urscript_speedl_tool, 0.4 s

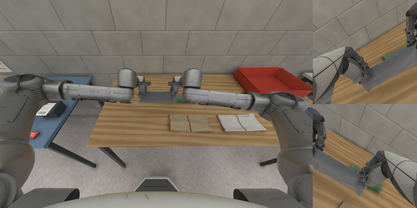R 106 450 500, -14 98 11, -1 -11 99, 3, tips 16 38 135, 27 56 136, 5 59 136, -11 49 130. L -77 452 501, 14 98 10, -2 10 -99, 5, tips 17 -39 135, 25 -60 136, 6 -60 135, -11 -55 130. Base. Head 0 49. Camera 644, 0 75 66, 100 0 0

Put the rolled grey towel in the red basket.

speedl(in_tool([0.000, 0.000, 0.000, 0.00, 0.00, 0.00]), a=5) # right
rq_move(255) # right
set_thumb([0.000, 0.000, 0.000]) # right
set_index([0.000, 0.000, 0.000]) # right
set_middle([0.000, 0.000, 0.000]) # right
set_ring([0.000, 0.000, 0.000]) # right
speedl(in_tool([-0.001, 0.001, 0.000, 0.00, 0.00, 0.00]), a=5) # left
rq_move(255) # left
set_thumb([0.000, 0.000, 0.000]) # left
set_index([0.000, 0.000, 0.000]) # left
set_middle([0.000, 0.000, 0.000]) # left
set_ring([0.000, 0.000, 0.000]) # left
set_base([0.011, -0.261, -0.002])
set_head([0.00, 0.00])
